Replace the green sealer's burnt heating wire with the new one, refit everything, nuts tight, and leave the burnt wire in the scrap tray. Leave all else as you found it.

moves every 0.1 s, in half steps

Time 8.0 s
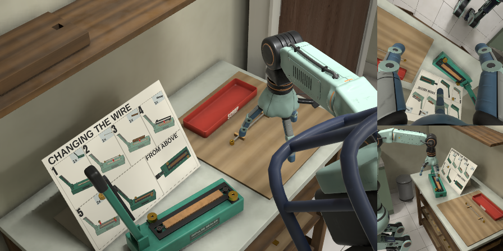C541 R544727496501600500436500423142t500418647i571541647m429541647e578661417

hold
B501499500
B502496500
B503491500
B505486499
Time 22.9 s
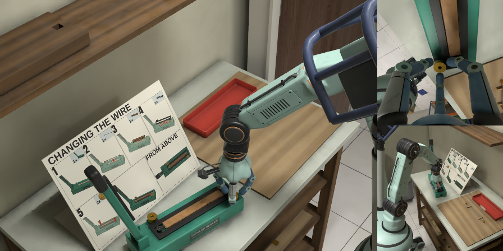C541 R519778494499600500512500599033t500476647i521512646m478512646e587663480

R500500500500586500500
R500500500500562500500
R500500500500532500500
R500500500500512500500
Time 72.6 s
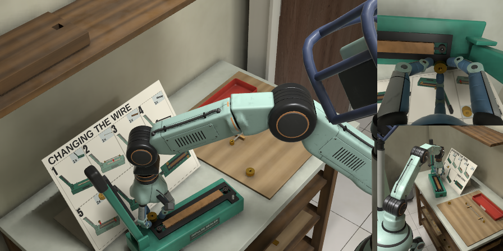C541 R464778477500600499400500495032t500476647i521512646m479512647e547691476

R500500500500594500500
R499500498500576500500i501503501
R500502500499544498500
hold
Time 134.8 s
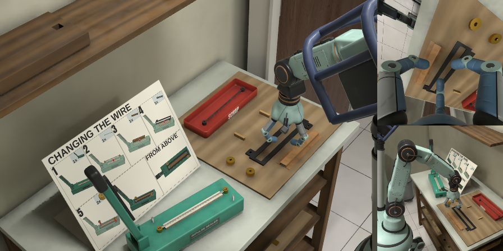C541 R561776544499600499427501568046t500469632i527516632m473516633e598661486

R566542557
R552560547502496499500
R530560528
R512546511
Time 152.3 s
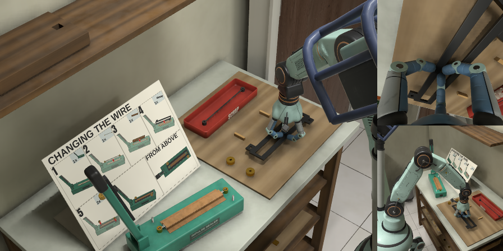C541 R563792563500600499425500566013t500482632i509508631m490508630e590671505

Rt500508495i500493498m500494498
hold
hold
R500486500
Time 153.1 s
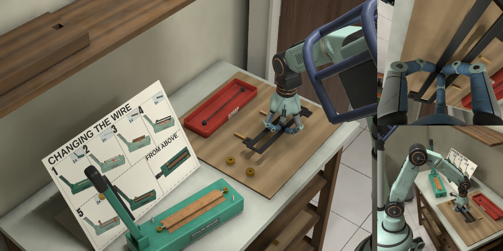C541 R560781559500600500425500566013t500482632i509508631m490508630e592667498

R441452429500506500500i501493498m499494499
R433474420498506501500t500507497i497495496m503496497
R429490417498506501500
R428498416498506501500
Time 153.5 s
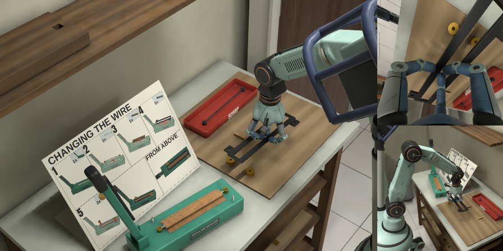C541 R544775541500600500429500570013t500482632i509509631m490509630e593663489

R427500414498506501500
R427500414498508501500
R427502414498508501500
R427502414498506501500
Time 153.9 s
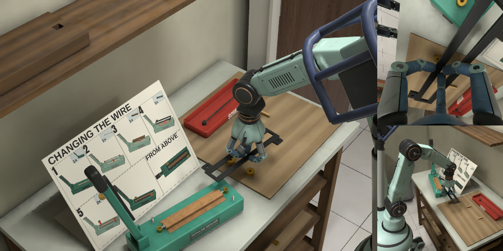C541 R528775523500600500432500574013t500482632i509509630m490509630e590663486

R427500414498506504500
R427500414498506504500
R427502414498506501500
R427502414498506501500
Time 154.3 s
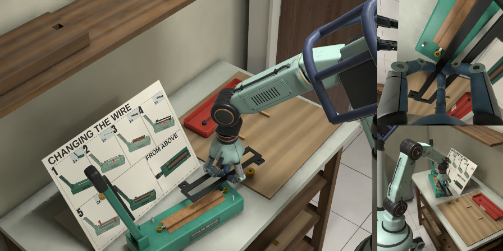C541 R514775507499600501435499576013t500482632i509509630m490509630e584665483

R427502414498508501500
R428504416498508501500
R434508421498506501500
R447512437
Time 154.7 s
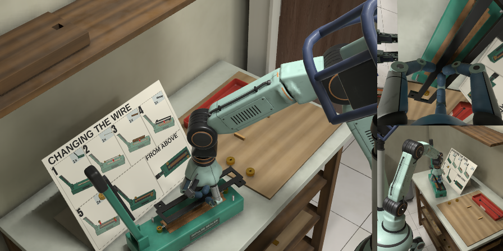C541 R499775489499600501440499580013t500482632i509509630m491509630e574669480

R464514456499502503500
R481512479
R493508493
hold
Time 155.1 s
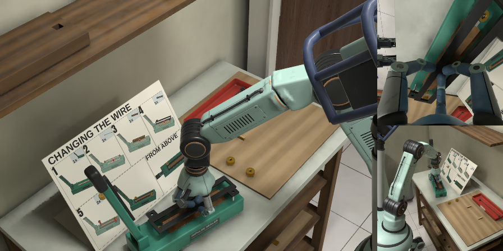C541 R494778483498600501440498580013t500482632i509509630m491509630e570671479

R500502500
hold
R501502502
hold
R500500500
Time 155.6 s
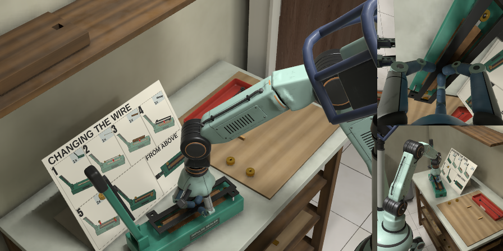C541 R494778483498600500440499580013t500482632i509509630m491509630e569671479

hold
hold
R500506500503502501500
R500512500504504502500t500507496i498494497m502494497
R500514500504502502500
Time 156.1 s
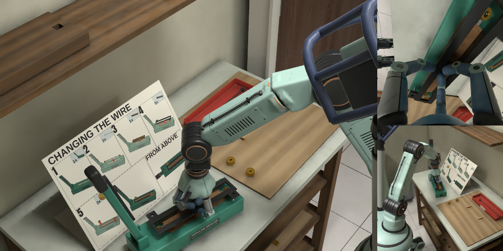C541 R494780483498600502442497581013t500482632i509509630m491509630e569672479

R500514500
R502514499
R500512500
R500506500
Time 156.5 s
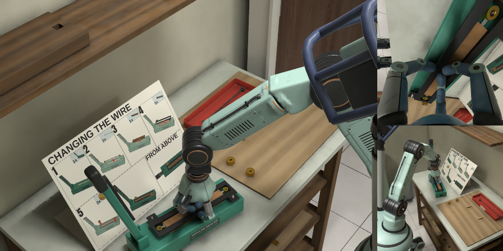C541 R494783483497600503442496581013t500482632i509508630m491509630e568672478

R500502500
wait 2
Rt500504498i499497499m501497499
Rt500501500i499500500m501500500
Rt500498500i502501500m498501500
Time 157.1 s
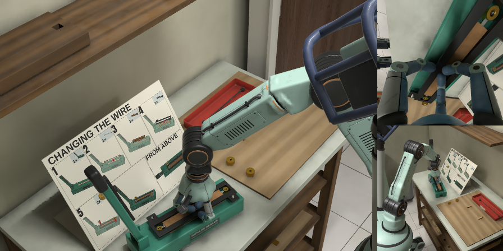C541 R494783483497600503442496581013t500482632i509509630m491509630e568672478

Rt500495500i504502500m496502500
Rt500497499
Rt500499500
Ri502501501m498501501
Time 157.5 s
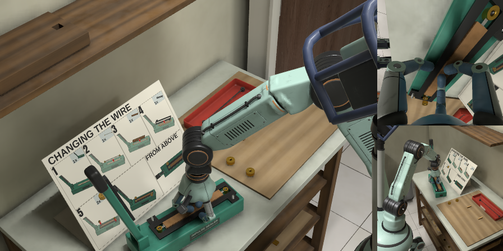C541 R494783483497600503442496581019t500478632i512510630m488510630e568672478

Ri502501501m498501501
Rm498501501
Ri502501501m498501501
Rm498501501
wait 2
R500494500
R500484500
R500466500i503500501m498500501
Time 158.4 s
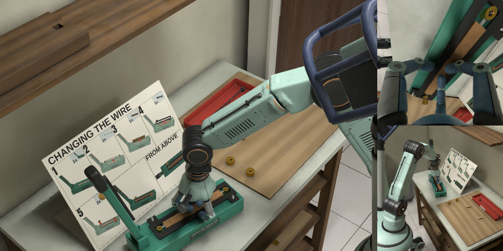C541 R494781483497600503442496581022t500479632i514511631m486512631e569672478

R500456500i503500501m498499501
R500464500i503500501m497499501
R500478500i502500501
R500488500m498500501
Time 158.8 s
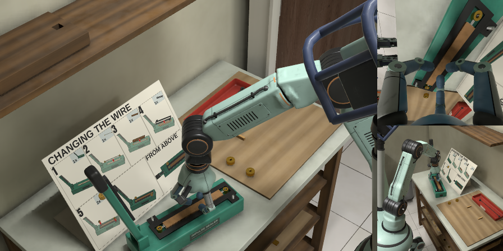C541 R494774483497600503442496581025t500479632i516511632m483510631e572670478

R500494500
Ri501500500
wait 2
Rt500498503i503501503m498501503
Rt500485511i514507511m487508511
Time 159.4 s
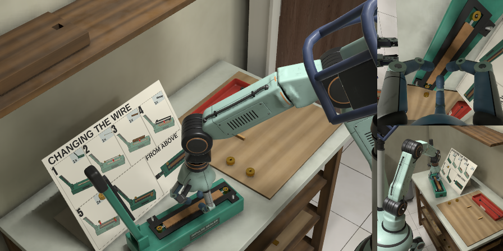C541 R494773483497600503442496581026t500479633i518511632m482511632e572670478

Rt500466516i532518517m468519517
Rt500452511i544525511m455526511
Rt500457502i538522502m461522502
Rt500474497
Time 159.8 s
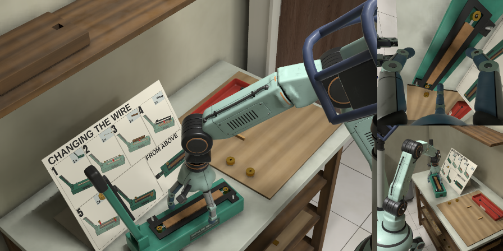C541 R494773483497600503442496581113t500436650i556532650m444533650e572670478

hold
hold
Rt500499500
R502498503500494500500t500513501i490494500m510494500
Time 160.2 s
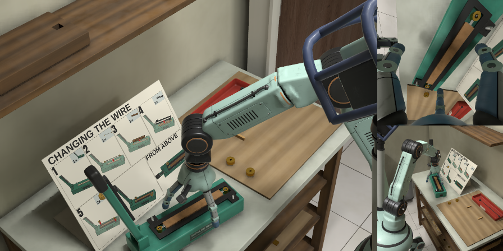C541 R494773483497600503442496581142t500418646i570541647m429541647e572670478

R508494509500482500500t500514500
R519492521501462497500i491495499m509495499
R529494536501436497500t500506499i491495499m508495499
R537496545501416497500t500504500i490494500m509495500
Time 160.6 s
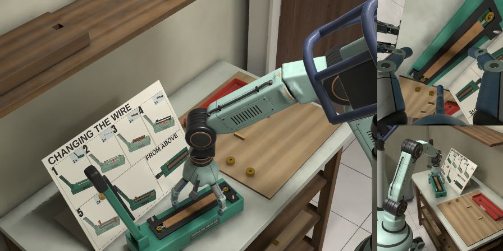C541 R498772488497600502421497561117t500433647i557533646m442533647e575668479

R542496549502404496500t500505500i489494500m510494500
R544496552503398498500t500506500i489494500m510494500
R544500552502398496500t500507500i490494500m510494500
R544500552502396496500t500508500i490494500m510494500
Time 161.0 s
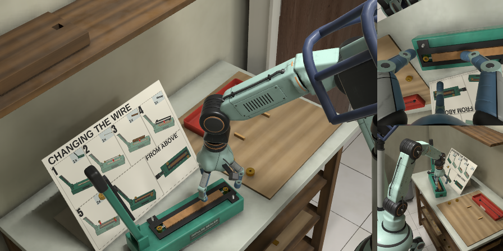C541 R507771498498600501400498491093t500441647i544526646m454526647e582666482

R544500552502396496500t500508500i490494500m510494500
R545500554503396498500t500509500i490494500m510494500
R545500554503398498500t500509500i490494500m511494500
R544500552502398496500t500511500i490494500m511494500
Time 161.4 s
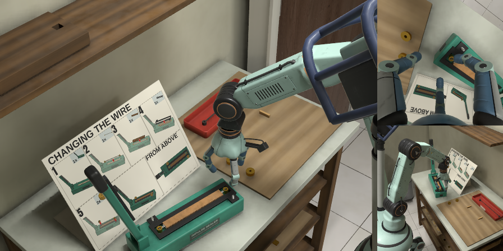C541 R516771509499600501429500430070t500450647i534519647m465520647e587664483

R543504551502398496500t500512500i490494500m511494500
R544508552501396497500t500512500i496498500m505497500
R545512554502396499500t500512500i496498500m504498500
R543526551502402499500t500506500i499499500
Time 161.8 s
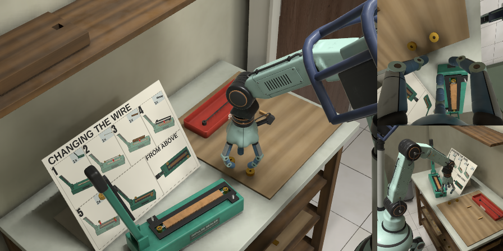C541 R527773521500600500507500400044t500467647i524514647m475514647e590663485

R540542546502408499500t500503499i492496498m508495498
R530550535502430499500t500505500i499500500m501499500
R516546521502462499500t500506499i494497498m506497498
R504532507502486499500t500503501i502501501m498502501
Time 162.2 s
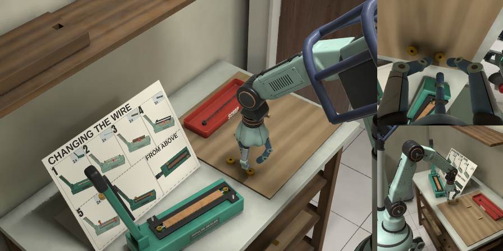C541 R534782529500600500555500417033t500473646i520512646m480511646e587665489

R501516502
hold
R500502500
Rm499500500
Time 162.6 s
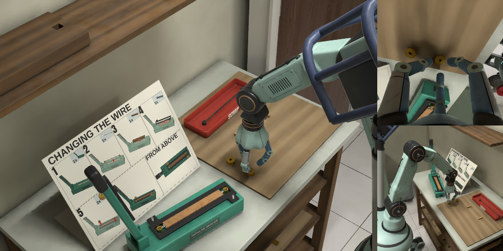C541 R534785529500600501556500417035t500474647i522513647m478513647e586666490

hold
Ri501500500
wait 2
R500510500
R500520500
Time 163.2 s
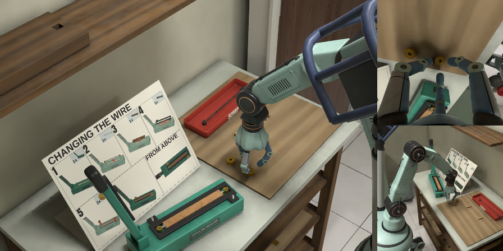C541 R534786529501600501556500417036t500474647i522513647m478513647e586666490

R500528500
R500534500
R503532501
R501524502
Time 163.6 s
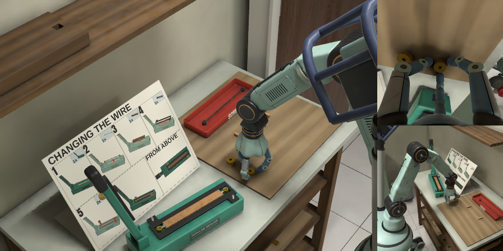C541 R534793529501600501556500417036t500474647i522513647m478513647e583668492

R500512500
hold
Rt500500499
hold
Rt500506500i495498500m505497500
Rt500505500
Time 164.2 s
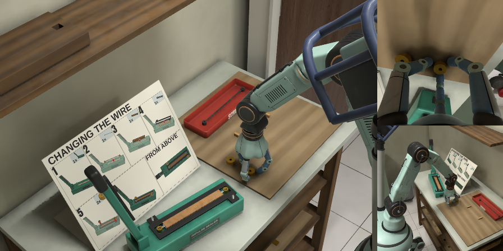C541 R534794529500600501556500417034t500475647i522512647m479512647e582669493

Rt500505500i495497500m505497500
Rt500505500i495497500m505497500
Rt500505500i495497500m505497500
Rt500502499i497498498m504498498
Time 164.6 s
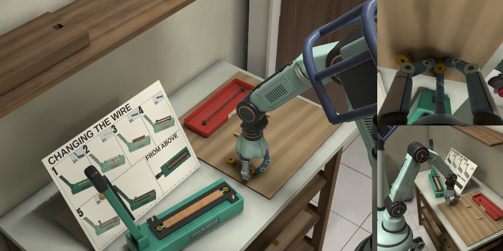C541 R534793529500600501556500417023t500481647i517510648m483510648e582669493

Rt500507496i490494494m510494494
Rt500512494i485491491m516491491
R500498500t500513494i484491491m517491491
R500488500m516491491
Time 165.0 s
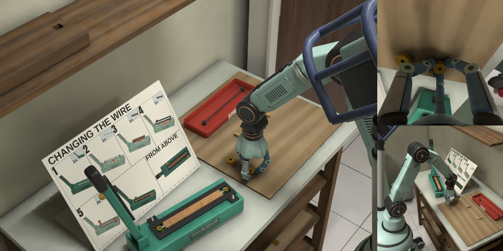C541 R534794529500600501556500417021t500481646i516509646m484509646e582669493

R500474500
R499450496500498500500
R497430488500494500500
R487420470500486500500
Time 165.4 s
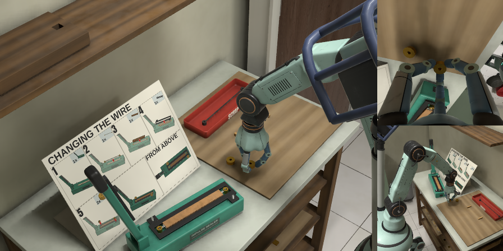C541 R533783528500600501558501419021t500481646i516509646m484509646e587665489

R478422452500478500500
R473442437500470500500
R471468426499466498500
R468486423499464498500
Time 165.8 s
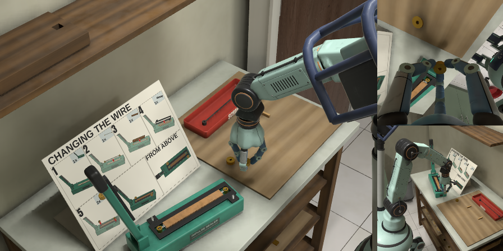C541 R528771515500600502574501432021t500481646i516509646m484509646e593661482

R468498425497466499500
R468504425498466501500
R470508429498466501500
R477512443498474501500
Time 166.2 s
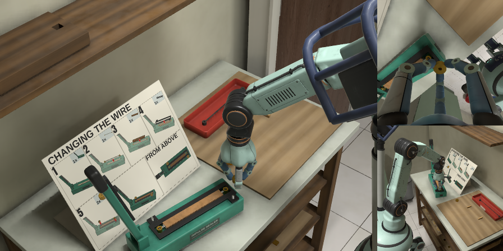C541 R521771499500600501589501454021t500481646i516509646m484509646e591662480

R484516465498484501500
R492512484498492501500
hold
R500502500
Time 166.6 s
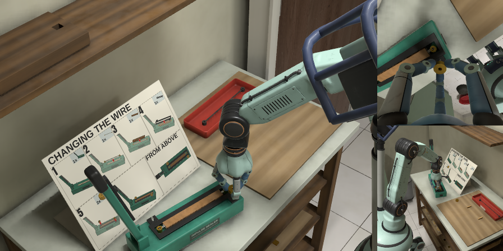C541 R519774495500600501592501461021t500481646i516509646m484509646e589662480

R500502500
hold
hold
hold
R500508500
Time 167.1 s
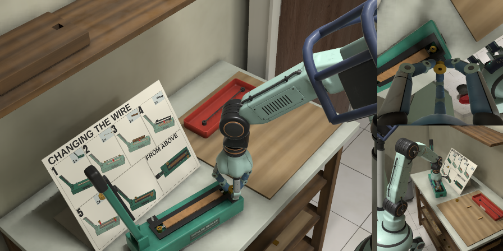C541 R519774494500600501592501461021t500481646i516509646m484509646e589662480

R501516497
R501516497
R500514500
R500512500i486490492m516492491
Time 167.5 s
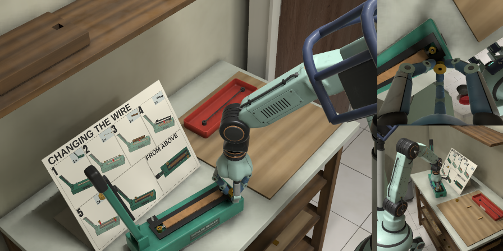C541 R519777494500600501592501461021t500481646i516509646m484509646e587663480

R500510500
R500506500
hold
hold
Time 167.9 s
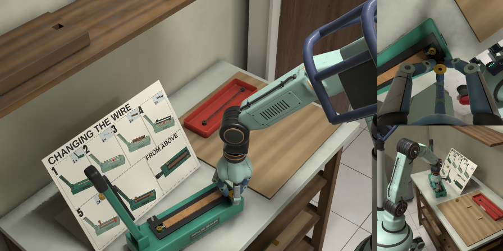C541 R519779494500600501592501461021t500481646i516509646m484509646e587663480

R499500503500526500500
R499500503499556498500
R501500502499582498500
R501500502500600500500
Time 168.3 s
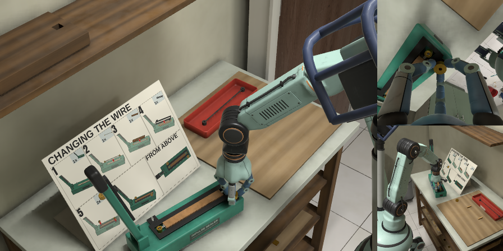C541 R519779494500600500571500430021t500482646i516509646m484510646e586663481

R501500502500608500500
R501500502499612498500t500512494i485492492m515490491
R501500502499612498500
R501500502499612498500
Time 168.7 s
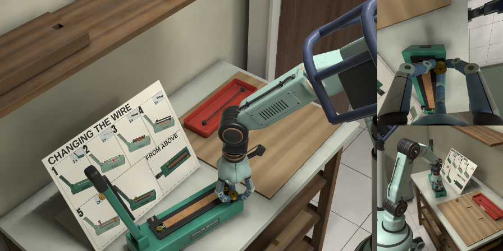C541 R519779494501600500508500400021t500482646i516509646m484510646e586664481

R501500502500612500500
R498500501500610500500
R500498500498610501500
R501498502498610501500
